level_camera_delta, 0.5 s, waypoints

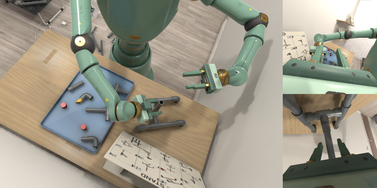R 170 778 249, 81 52 27, -31 -1 95, 47. L 257 606 306, -99 0 -15, -15 0 99, 42. Base. Camera 921, 12 92 37, 99 -12 0

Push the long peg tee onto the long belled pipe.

R490494496500500500499 L500501500 B500500500
